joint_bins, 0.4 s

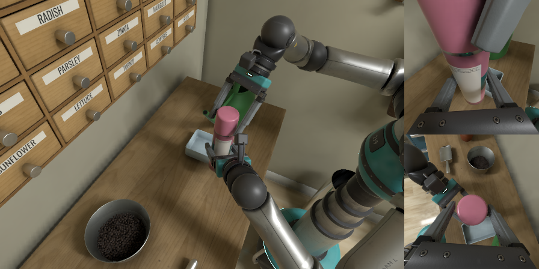R joints 86 3 -57 80 -103 88 3, 453 161 264, 20 52 -83, 94 -35 1, 71. L joints 19 45 -5 113 -95 67 -30, 459 145 151, 50 -73 -47, -82 -57 0, 56. Torso joints 221. Camera 364 577 691, 22 -62 -75, -91 -41 8

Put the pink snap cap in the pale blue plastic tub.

127 128 128 128 127 127 128 147 128 128 128 128 128 128 128 149 128
